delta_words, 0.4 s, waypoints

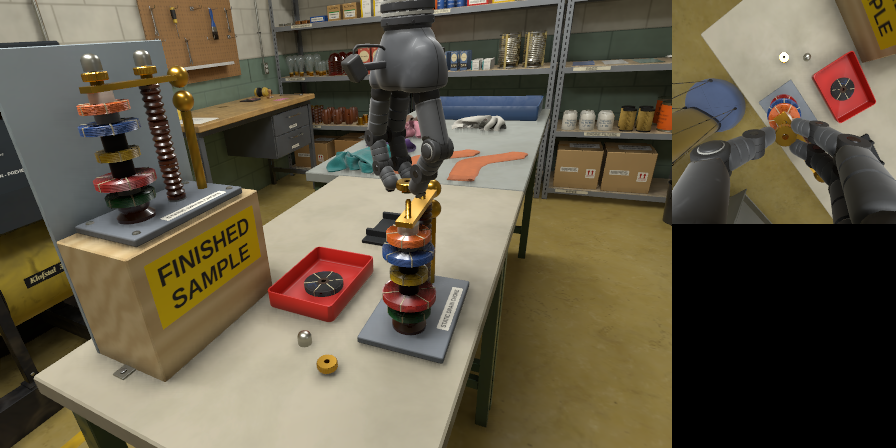R 82 172 518, 0 100 0, -44 0 90, 17, tips 0 -21 176, 15 18 178, -15 19 178. Base. Camera 1306, -3 41 91, 100 8 0

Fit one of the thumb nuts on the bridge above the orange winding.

R down 10 near 1 ccw 8 close 15t500508497i500494497m500494498 B500500500
